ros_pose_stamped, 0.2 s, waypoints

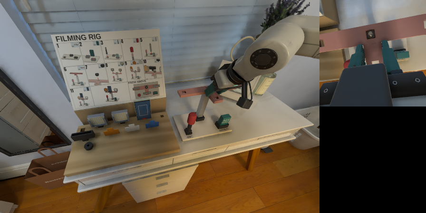R 913 21 968, 49 15 -86, 30 -96 0, 35. Base. Head 4 44. Camera 524 200 1254, 71 5 -70, 7 -100 0
pose: {position: {x: 0.9126, y: 0.0211, z: 0.9683}, orientation: {x: -0.953, y: -0.144, z: -0.263, w: 0.041}}
gripper: {position: 0.0353}
base: {forward: 0.0000, left: 0.0000, turn_left: 0.000}
head: {pan: 0.067, tilt: 0.772}

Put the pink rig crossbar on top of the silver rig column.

pose: {position: {x: 0.9118, y: 0.0210, z: 0.9629}, orientation: {x: -0.953, y: -0.144, z: -0.264, w: 0.041}}
gripper: {position: 0.0226}
head: {pan: 0.068, tilt: 0.772}
